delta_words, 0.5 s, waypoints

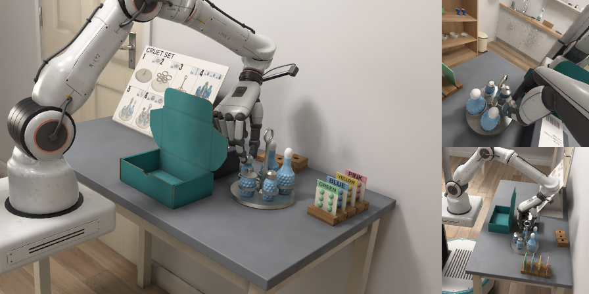R 110 486 1281, 18 98 -12, -57 1 -82, 10, tips 22 45 177, 22 90 178, 9 63 91, -14 60 81, -31 58 74. Base. Camera 1388, 3 35 94, 100 -8 0

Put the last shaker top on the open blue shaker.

R down 6 away 1 close 10t500505499i501493498m500500501r500500500l501500501 B500500500
